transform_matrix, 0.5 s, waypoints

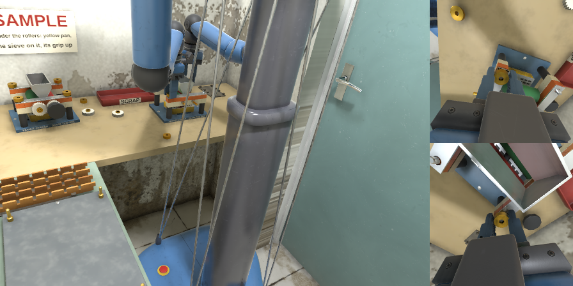R 476 -117 115, 0 0 -100, 55 83 0, 27. L 352 28 115, 0 0 -100, 99 14 0, 27. Base. Camera -634 500 572, 70 -50 -51, -52 -85 12
right matrix: -0.834 0.551 -0.002 0.476 0.551 0.834 0.000 -0.117 0.001 -0.001 -1.000 0.115; gripper: 0.027
left matrix: -0.141 0.990 0.001 0.352 0.990 0.141 0.000 0.028 -0.001 0.001 -1.000 0.115; gripper: 0.027
base: 0.000 0.000 0.000

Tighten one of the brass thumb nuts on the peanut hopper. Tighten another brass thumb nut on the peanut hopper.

right matrix: -0.474 0.881 -0.001 0.476 0.881 0.474 0.001 -0.116 0.001 -0.001 -1.000 0.116; gripper: 0.019
left matrix: 0.370 0.929 0.001 0.352 0.929 -0.370 -0.001 0.027 -0.001 0.001 -1.000 0.116; gripper: 0.016
